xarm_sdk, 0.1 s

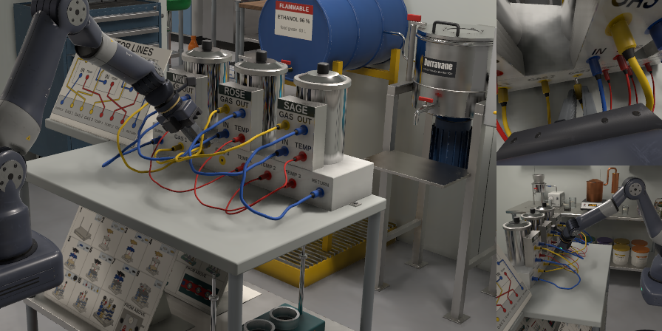R 663 15 93, 53 -32 -78, -1 -93 38, 13. Base. Camera -716 -1407 703, 70 64 -32, 68 -73 2
arm.set_servo_cartesian([662.5, 15.0, 93.0, 154.4, -29.6, 12.9])
arm.set_gripper_position(104)
base.move(0.0, 0.0, 0.0)

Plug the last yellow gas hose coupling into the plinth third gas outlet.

arm.set_servo_cartesian([663.0, 5.0, 60.2, 154.5, -29.7, 12.9])
arm.set_gripper_position(3)
base.move(0.2, -0.1, 0.0)
